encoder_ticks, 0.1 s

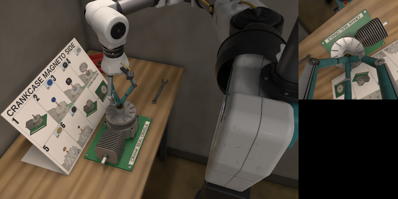R joints 80 62 -84 122 -96 90 -148, 383 -212 173, 0 0 -100, 89 45 0, 1, tips 0 -6 198, 6 3 198, -6 3 198. Torso joints 435. Base. Camera 81 346 815, 23 -67 -71, -94 -33 0
2957,2758,1096,3431,954,3074,365,1,0,-6,198,6,3,198,-6,3,198,435,0,0,2048

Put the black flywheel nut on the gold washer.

2955,2761,1095,3434,953,3071,364,0,0,3,195,-6,-3,193,6,-3,193,435,0,0,2048
